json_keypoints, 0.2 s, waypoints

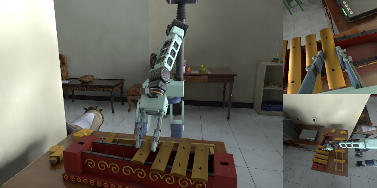R 796 33 857, 66 -9 -75, -13 -99 0, 40. Base. Camera 1478 143 1202, -96 -18 -23, -18 98 -1
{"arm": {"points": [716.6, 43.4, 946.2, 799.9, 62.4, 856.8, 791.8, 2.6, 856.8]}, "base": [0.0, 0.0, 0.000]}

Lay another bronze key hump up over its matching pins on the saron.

{"arm": {"points": [715.9, 43.4, 935.9, 797.9, 51.7, 846.6, 792.8, 13.5, 846.7]}, "base": [0.0, 0.1, 0.000]}
